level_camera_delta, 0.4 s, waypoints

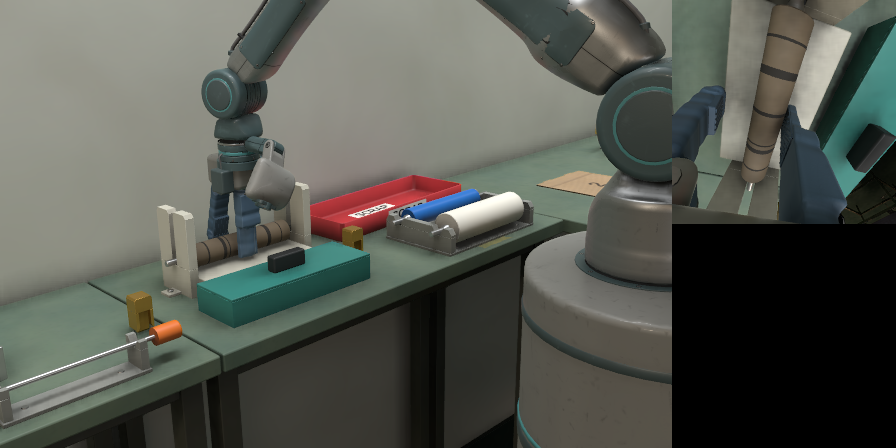R -156 408 1202, 0 100 0, 67 0 -74, 68. Base. Camera 454, -1 30 96, 100 3 0

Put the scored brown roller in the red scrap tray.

R501501502500500500500
